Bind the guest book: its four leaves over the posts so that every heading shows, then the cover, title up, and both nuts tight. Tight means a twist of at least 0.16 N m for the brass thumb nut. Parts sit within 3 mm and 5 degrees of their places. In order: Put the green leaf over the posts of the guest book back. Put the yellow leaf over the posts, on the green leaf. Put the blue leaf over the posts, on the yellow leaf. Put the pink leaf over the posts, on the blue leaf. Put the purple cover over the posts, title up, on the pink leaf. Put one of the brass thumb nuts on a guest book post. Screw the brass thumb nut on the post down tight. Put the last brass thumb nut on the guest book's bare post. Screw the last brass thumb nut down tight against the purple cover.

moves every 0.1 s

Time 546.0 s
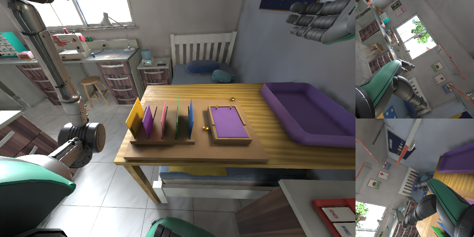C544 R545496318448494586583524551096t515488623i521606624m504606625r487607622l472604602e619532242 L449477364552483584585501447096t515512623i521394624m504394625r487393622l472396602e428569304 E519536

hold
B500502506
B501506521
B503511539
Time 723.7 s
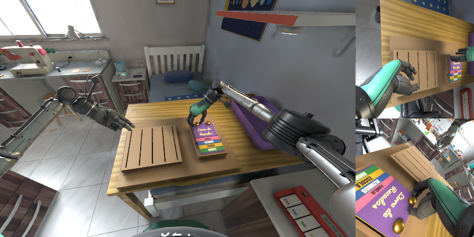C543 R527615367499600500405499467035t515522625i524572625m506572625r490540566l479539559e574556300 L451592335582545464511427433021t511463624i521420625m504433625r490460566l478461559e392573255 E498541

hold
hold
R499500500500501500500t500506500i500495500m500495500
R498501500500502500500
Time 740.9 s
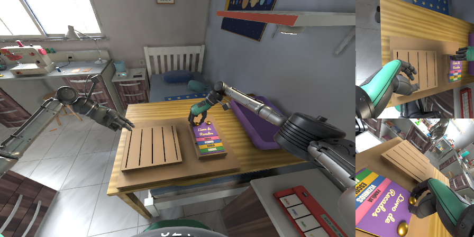C543 R528616367500600500401500489021t514527624i524564625m506562625r490540566l479539559e583558297 L451592335582545464511427433021t511463624i521420625m504433625r490460566l478461559e392573255 E498541

R503500499500541500500t502515497i499494499m500497498r500500497l500500497
R502500498500545500500t503514497i499493499m500495498l501500497e538497479
R501500498500544500500i499492498m499494498r500500497
R500500497500543500500r500500497l501501498
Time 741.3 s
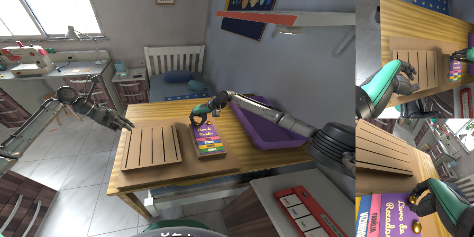C543 R529616367500600500413500549017t514531624i524564626m506563625r490540563l479539556e598558289 L451592335582545464511427433021t511463624i521420625m504433625r490460566l478461559e391573255 E498541

R499500498500542500500i498491497l500500498e513500490
R499500498500543500500r500500497l500500498
R499500498500544499500l500500498
R499500498500546499500t504512497r500501497l500501498
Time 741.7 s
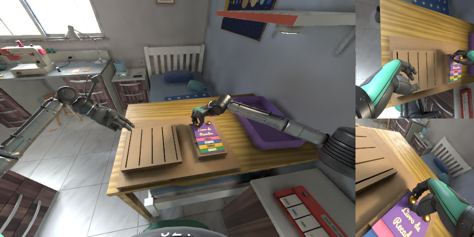C543 R528616366500600499459500591017t514532624i524564626m506563625r490540560l479540554e601558286 L451592335582545464511427433021t511463624i521420625m504433625r490460566l478461559e391573255 E498541

R498500498500547499500
R498500499500548499500
R498500499500548498500r500501498l500501498e466510517
R499500500500548498500
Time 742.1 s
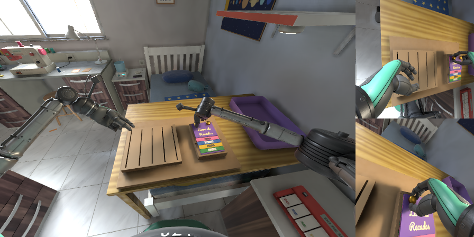C543 R528616366499600500527500596017t515532624i524564626m506562625r490541557l478541552e591563290 L451592335582545464511427433021t511463624i521420625m504433625r490460566l478461559e391573255 E498541

R500500502499548499500
R501500502499540499500r499502499
R501500501499521498500
Rt502510497i499492498m500496498
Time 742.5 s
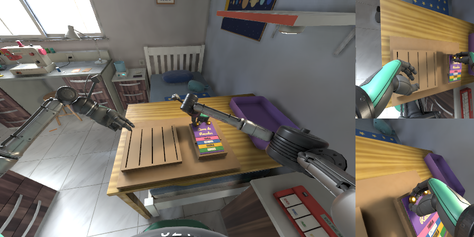C543 R528616366499600500572500569017t515531625i524564625m506562625r490543556l478541551e578566295 L451592335582545464511427433021t511463624i521420625m504433625r490460566l478461559e392573255 E498541

R500500499500501499500t502508498i499493498m500497499
hold
hold
hold
R500500500500499500500t501505499i499496499m500499499
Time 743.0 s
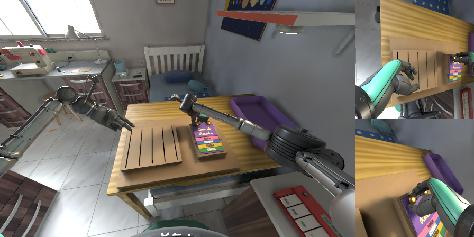C543 R528616366500600500573500569017t515531625i524564625m506562625r490543556l478541551e577566295 L451592335582545464511427433021t511463624i521420625m504433625r490460566l478461559e391573255 E498541

R500499500500498500500t500501500i500499500m500499500e503496501
R500499500500496500500t500499500i500501500m500501500
R500499500500493500500t500498500i500502500m500502500
R499499499500486500500t500498500i500502500m500503500
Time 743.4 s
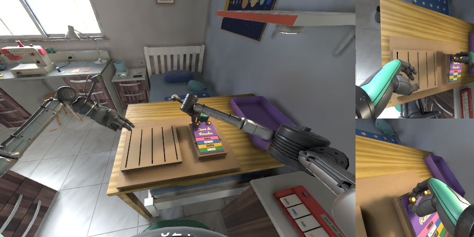C543 R528616366500600500568500573021t515529625i524565626m506563625r490543556l478541551e579565295 L451592335582545464511427433021t511463624i521420625m504433625r490460566l478461559e391573255 E498541

R499499499500478500500t500498500i500503500m500503500
R499499498500464501500t500493500i500506500m500507500r500499502l500499502
R500500498499451501500t500494500r500498506l501498505e540490484
R501500498500445501500i500503500r500499504l500499504
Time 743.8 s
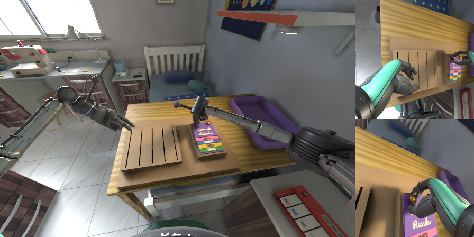C543 R528616366500600499524501597033t514523625i524571626m506570625r490542558l478540553e591563291 L451592335582545464511427433021t511463624i521420625m504433625r490460566l478461559e391573255 E498541

R502499500500445501500r501497504
R502499500500450501500t501500500r500498504l500500502e523484491
R502499501500454501500
R502499502500457501500i500499500m501500500r500500502
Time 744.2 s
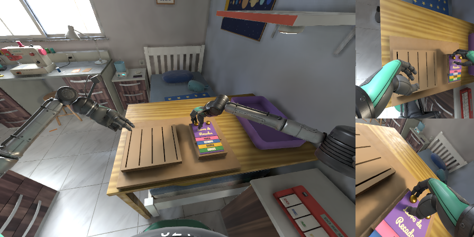C543 R528616366501600499451501587035t515522625i524572626m506571625r490539564l478540556e601557287 L451592335582545464511427433021t511463624i521420625m504433625r490460566l478461559e391573255 E498541

R502499503500459502500r500500502l500500502
R502499503500459502500r500501502
R501499503500457501500
R500499503500453500500l501500501
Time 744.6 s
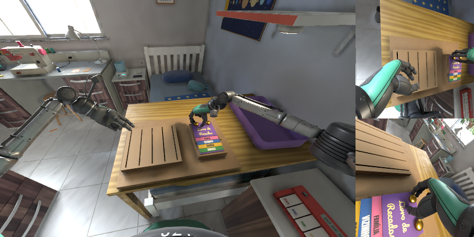C543 R529616367501600499410501543034t515522625i524571626m507571625r490540566l478540558e597558290 L451591335582545464511427433021t511463624i521420625m504433625r490460566l478461559e391573255 E498541

R499499502500452501500
R496499502500453501500
R495500501501456500500l500499501
R497499500501472500500
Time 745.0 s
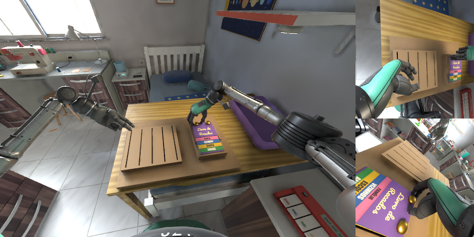C543 R527616367500600500403500476034t515522625i524571626m507571625r490540566l479539559e577557299 L451592335582545464511427433021t511463624i521420625m504433625r490460566l478461559e391573255 E498541

R499499499500489500500
hold
hold
hold
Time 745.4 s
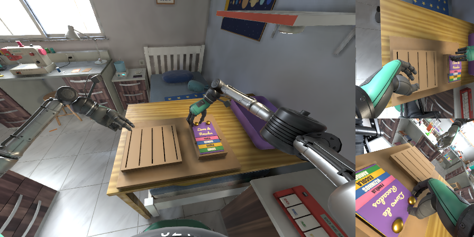C543 R527615367499600500406499467034t515522625i524571626m507571625r490540566l478539560e572556301 L451591335582545464511427433021t511463624i521420625m504433625r490460566l478461559e391573255 E498541

hold
R500500500500501499500t500507500i500494500m500495500
R500500499500502500500
R500500499500503500500t500506500i500494500m500495500e507498498
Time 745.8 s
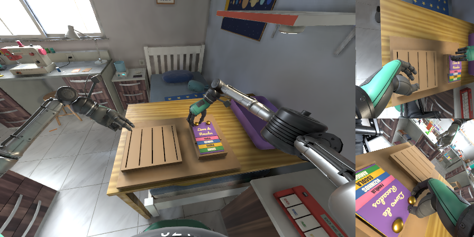C543 R527616367500600500405500468026t515527625i524567626m507567625r490540566l478539560e573556300 L451592335582545464511427433021t511463624i521420625m504433625r490460566l478461559e391573255 E498541

R500500499500505500500t500506500i500493500m500495500
R500500500500506500500t500500499i500494500m500495500
R500501500500507500500t500500499i500499499m500495500
R501501500500512500500m500494500
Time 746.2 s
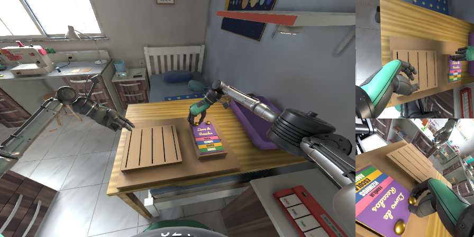C543 R527616367500600500403500476021t515527625i524563626m507562626r490540566l478539560e577556300 L451592335582545464511427433021t511463624i521420625m504433625r490460566l478461559e391573255 E498541

R503501500500518500500m500497500
R504500500500530500500t501506499i499494499m499499499
R504500499500541500500t501512498i499492499m499497498r500500497l501501498
R502500498500545500500t502515496i499491498m499495497e541496478
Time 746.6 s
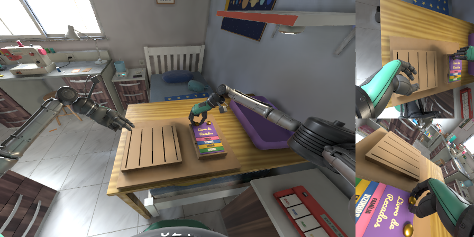C543 R528616367500600499402500518018t514529624i524563626m506561625r490540565l479539559e591558293 L451592335582545464511427433021t511463624i521420625m504433625r490460566l478461559e391573255 E498541

R501500497501545500500t503513497m500494497r500500497l501501497
R500500497500543500500i498491497r500500497
R499500498500540500500t504511497r500500497l500500498e511505489
R499500498500540499500r500500497l500500498e502516491
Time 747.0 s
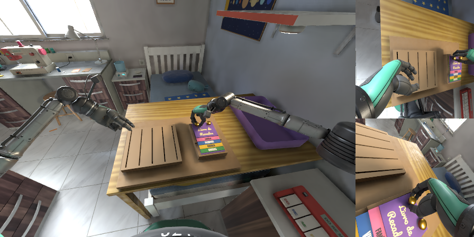C543 R528616367500600499431500573017t513530624i524562626m506560625r490540562l479540556e601557287 L451591335582545464511427433021t511463624i521420625m504433625r490460566l478461559e391573255 E498541

R499500498500543499500
R498500498500546499500r500501497l500501498
R498500498500547499500
R498500499500548499500t505511497i499490497r500501497l500501498
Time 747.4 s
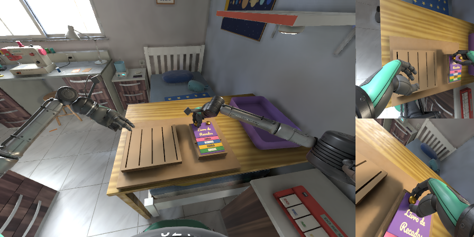C543 R528616366499600499490500599017t513530624i524563626m506561625r490541558l478541554e597563287 L451592335582545464511427433021t511463624i521420625m504433625r490460566l478461559e391573255 E498541

R498500499500549499500
R498500500500549498500r500501498l500501498e461509517
R499500502499548498500e458502519
R499499503499541498500
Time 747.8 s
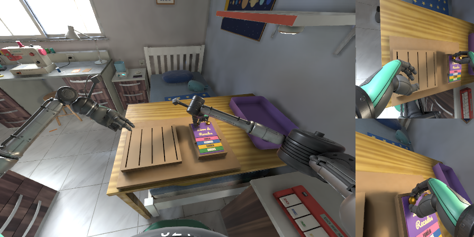C543 R528616367499600500557501582017t514529624i525561625m506560625r490542556l478542551e582566293 L451592335582545464511427433021t511463624i521420625m504433625r490460566l478461559e391573256 E498541

R499499501500523498500t505513497i498492498m500496499r499502499
R500499500500507499500
hold
hold
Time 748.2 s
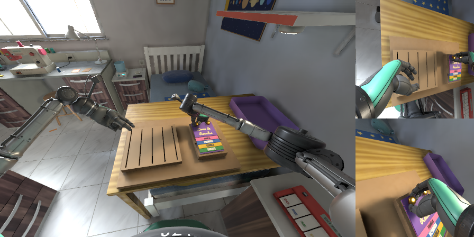C543 R528616367500600501573500569017t514529624i524562626m507560625r490543555l478542551e577567295 L451592335582545464511427433021t511463624i521420625m504433625r490460566l478461559e391573255 E498541

Rt502508498i499495498m500498499
R499499501499498500500t500501500i500499500m500499500
R499499500500496500500t500499500i500501500m500501500
R499499500500493500500t500499500i500502500m500502500
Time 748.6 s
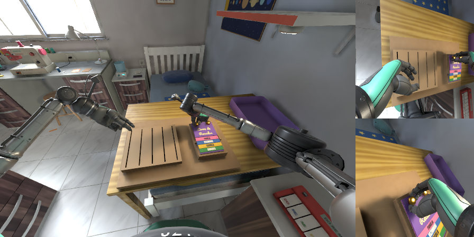C543 R528616367500600500571500571019t514527625i525563626m507560626r490543555l478542551e577567295 L451592335582545464511427433021t511463624i521420625m504433625r490460566l478461559e391573255 E498541

R498499499500486500500t500498500i500502500m500503500
R497499498500477500500t500498500i500502500m500503500e520495495
R498499497500464500500t500494500i500508500m500510500r500498502l500499502
R499499497500451501500t501496500i499509499m500511499r500499504l500499503
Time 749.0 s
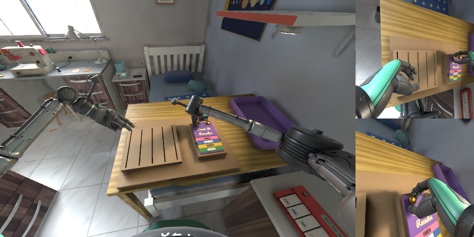C543 R527616366500600500543500590027t514525625i525567626m506566626r490543556l478542551e586565292 L451592335582545464511427433021t511463624i521420625m504433625r490460566l478461559e391573255 E498541

R501500497499445501500i499506499m500509499r500498507l501498505e541487483
R503500498500445501500i499501500m500502500r500500505l501499503
R503499500500450501500m500498500r500500502l501498503e524484490
R502499501500455501500r500500502l501499503
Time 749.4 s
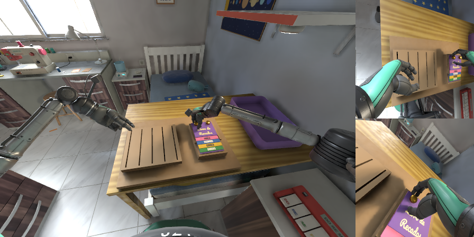C543 R527616366501600500466501594036t515522625i523572626m507573625r490541562l478540556e600559287 L451591335582545464511427433021t511463624i521420625m504433625r490460566l478461559e391573255 E498541

R502499502500458501500i500499500r500500502
R502500502500459501500r500500502
R502500503500459501500r500500502l500500501
R502500503499456501500l500500501
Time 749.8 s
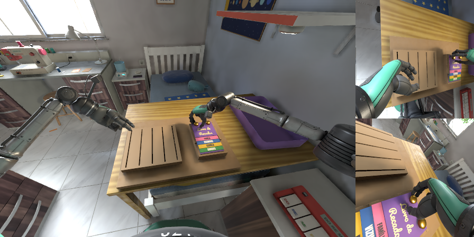C543 R528616366501600500418501557035t515522625i523572626m507572625r490541564l479539559e599557288 L451592335582545464511427433021t511463624i521420625m504433625r490460566l478461559e391573255 E498541

R501500502500453501500r500499501
R499499502500452501500r500499501
R497499501500453500500
R495499501500457500500
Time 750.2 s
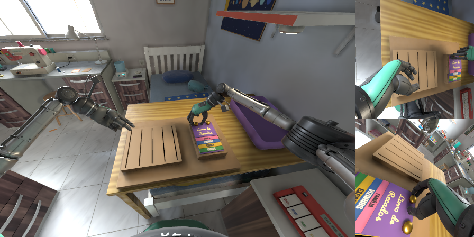C543 R528616367500600500400500492035t515522625i523572626m507572625r490540566l478539559e583558297 L451592335582545464511427433021t511463624i521420625m504433625r490460566l478461559e391573255 E498541

R496499500500472500500
R498499499500489500500
hold
hold
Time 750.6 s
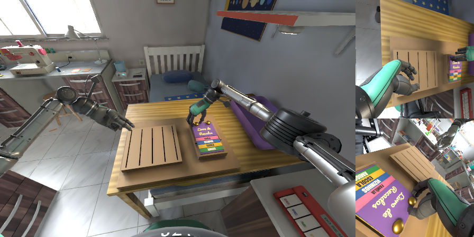C543 R527616367499600500406499467035t515522625i523572626m507572625r490540566l479539559e572556301 L451592335582545464511427433021t511463624i521420625m504433625r490460566l478461559e391573255 E498541

hold
hold
Rt500506500i500494500m500496500
R500500500500502500500
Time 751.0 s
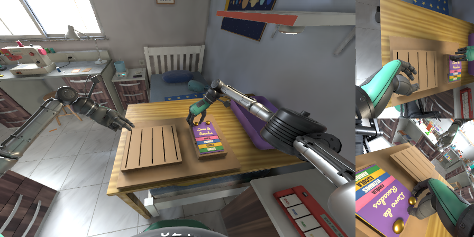C543 R527616367500600500405500467033t515523625i523570626m507571625r490540566l479539559e572556301 L451592335582545464511427433021t511463624i521420625m504433625r490460566l478461559e391573255 E498541

R501500500500503500500i500494500m500496500
R501500500500504500500t500505500i500494500m500495500
R500500500500506500500t500505500i500494500e511499497
R500500500501508500500t501500500i500496500m500495501
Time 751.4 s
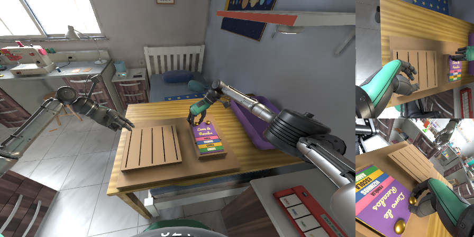C543 R527616367500600500404500473021t514528625i524563626m507565625r490540566l479539559e575556300 L451592335582545464511427433021t511463624i521420625m504433625r490460566l478461559e391573255 E498541

R501500500500512500500i500499499m500495500
R502501500500517500500m500495500
R502500500500526500500t501503499i500497499m500499499
R502500499500533500500t501511498i499493499m500497499r500500499l500500499
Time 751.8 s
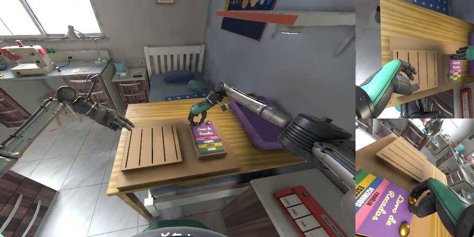C543 R528616367500600500400500499020t515527625i524562625m507561626r490540566l479539559e585558296 L451591335582545464511427433021t511463624i521420625m504433625r490460566l478461559e391573255 E498541

R502500499500536500500t502518495i499490498m499494497r500500497l501500497
R501500498500537500500t503522493i498488496m499490496e530495484
R500500498500537500500r500500497l501501497
R500500499500537500500r500500497l501501497
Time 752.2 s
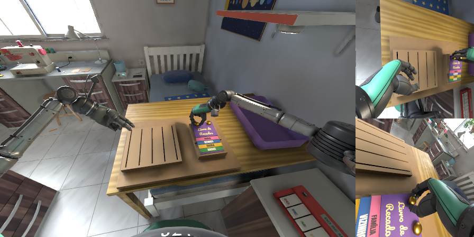C543 R528616367500600500414500551017t513529624i524561626m506561625r490540563l479539556e598557289 L451591335582545464511427433021t511463624i521420625m504433625r490460566l478461559e391573255 E498541

R500500499500537500500
R499500499500537500500t504521493r500500497l500500498
R499500499500538499500
R500500499500538499500i498488496r500501497l500500498
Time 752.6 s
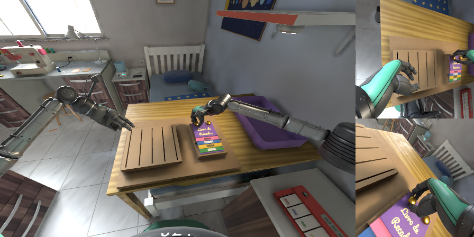C543 R528616367500600500453500588016t513530624i524561626m506561625r490540559l479540554e601556287 L451591335582545464511427433021t511463624i521420625m504433625r490460566l478461559e391573255 E498541

R500500500500538499500
R499500500500538499500
R499500500500538499500t505521493i497488496r500501498l500501499e479506511
R499500500499537499500
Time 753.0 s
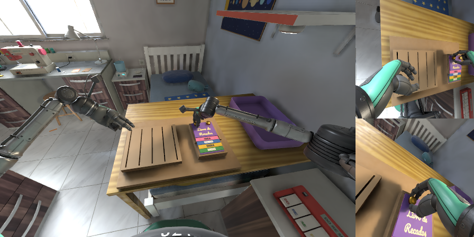C543 R528616367499600501506499600016t513530624i525561626m506561625r490541557l479540552e595559290 L451591335582545464511427433021t511463624i521420625m504433625r490460566l478461559e391573255 E498541

R499500500499537499500
R499500500499538499500r499502499l500501499
R500500501499538499500e466505514
R501500501499535499500
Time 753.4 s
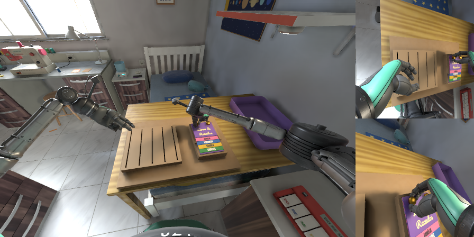C543 R528616367499600501557500582016t514529624i524561626m506560625r490543556l478542551e583562295 L451592335582545464511427433021t511463624i521420625m504433625r490460566l478461559e391573256 E498541

R500500500499523499500
R500500500
hold
hold
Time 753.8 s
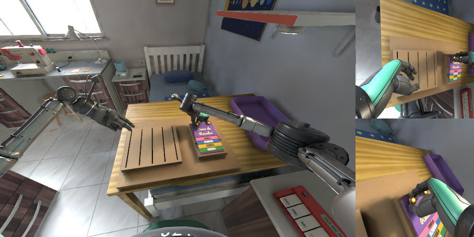C543 R528616367500600500573500569016t514529624i524561626m506560625r489543556l478542551e577563297 L451592335582545464511427433021t511463624i521420625m504433625r490460566l478461559e391573255 E498541

R500499500500499500500t504516495i498491497m500493497
R500499500500498500500t501505499i499497499m500498499
R500499500500496500500t500499500i500501500m500501500
R499499499499493500500i500501500m500502500
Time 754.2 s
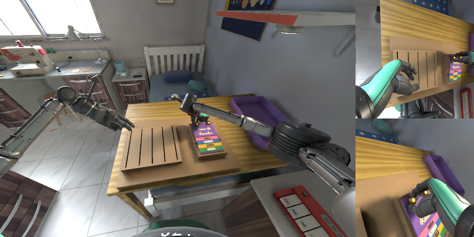C543 R528616367500600500570500571019t514528625i524562626m506561625r489543556l478542551e578563296 L451592335582545464511427433021t511463624i521420625m504433625r490460566l478461559e391573255 E498541

R499499499499486500500t500499500i500502500m500502500
R498499498500478500500t500498500i500502500m500502500
R499499497500464501500t500495500i500507500m500507500r500499501l500499501e532493489
R499499497500451501500t500494500i500509499m500510500r500499502
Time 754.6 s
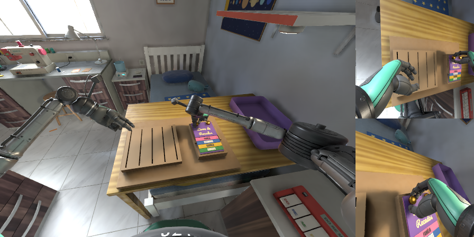C543 R527616366500600500543500590026t514525624i524567626m506565626r490543556l478541551e587561294 L451592335582545464511427433021t511463624i521420625m504433625r490460566l478461559e391573255 E498541

R501499498500445501500t501497500i499508499m500509499r500498506l501498505
R502500499500445501500i499503500m500503500r500499504l501499504e532487484
R502500500500451501500i500499500r500499506l501498504e523482491
R502500501500456501500i500498500r500499505l501499503
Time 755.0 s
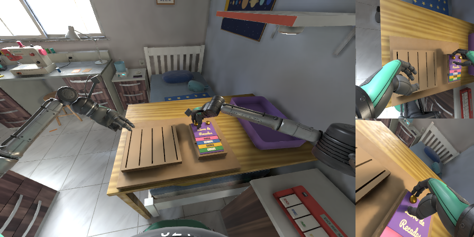C543 R527616366501600500466501594036t515522624i524573625m506572625r490541561l478539556e600556288 L451592335582545464511427433021t511463624i521420625m504433625r490460566l478461559e391573256 E498541

R502500502500459501500m500499500
R503499503500460501500l501500502
R503499503500460501500r500500501
R502499503500459501500l500500501
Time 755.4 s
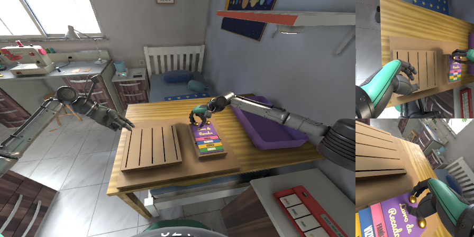C543 R529616367501600500419501559035t515522624i524572625m506572625r490540566l479538558e599554289 L451591335582545464511427433021t511463624i521420625m504433625r490460566l478461559e391573255 E498541

R500499502500456501500
R499499502500454501500l500501501
R497500501500455501500
R496500501500456500500
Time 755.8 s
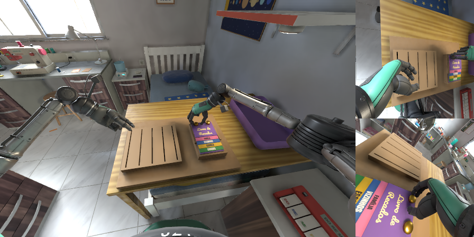C543 R528616368500600500400500498035t515522624i524572625m506572625r490540566l479539559e585557296 L451591335582545464511427433021t511463624i521420625m504433625r490460566l478461559e391573255 E498541

R496499500500466500500
R497498500500483500500
hold
hold
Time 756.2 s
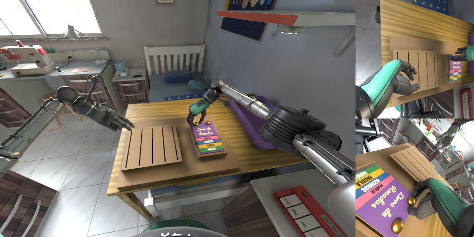C543 R527616368499600499406499467035t515522624i524572625m506572625r490540566l479539560e572555301 L451592335582545464511427433021t511463624i521420625m504433625r490460566l478461559e392573255 E498541

hold
hold
R500500500501501500500t500505500i500495500m500495500
R500500499501502500500
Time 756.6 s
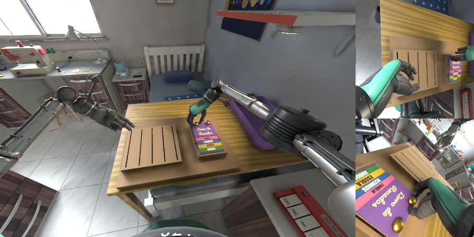C543 R527616368500600500405500467033t515523624i524571625m506571625r490540566l479539560e572555301 L451592335582545464511427433021t511463624i521420625m504433625r490460566l478461559e391573255 E498541

R501500499500503500500t500505500i500495500m500495500
R501500499500504500500t500505500i500495500m500495500
R501500499500506500500t500505500i500495500m500495500e511499498
R500500500500508500500t500505500i500495500m500495500
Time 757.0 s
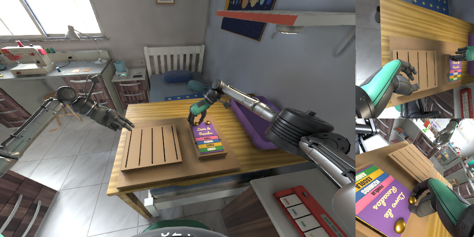C543 R527616367500600500404500473021t515529625i524565626m506564626r490540566l479539560e576555300 L451592335582545464511427433021t511463624i521420625m504433625r490460566l478461559e391573255 E498541

R501500500500512500500t500499500i500501500m500494500
R501501500500517500500t501506498i499497499m500498499
R502501500500524500500t502514496i499494498m500495497r500500498l500500498
R502500499500530500500t503520494i499491497m500494496r500500497l501500497
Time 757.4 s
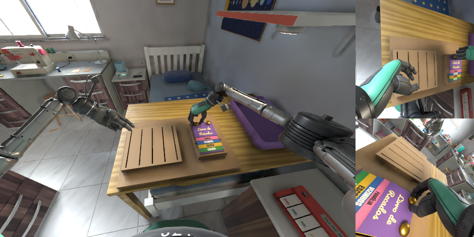C543 R528616368500600500400500498018t514530624i524563625m506562625r490540566l479539559e585557296 L451592335582545464511427433021t511463624i521420625m504433625r490460566l478461559e391573255 E498541

R501500499500532500500t502516495i499492498e532497484
R500500499500533500500t502514496i499493498r500500497l501501497
R500499499500533500500t503514496m499494498r500500497
R500500499500533500500l500500498
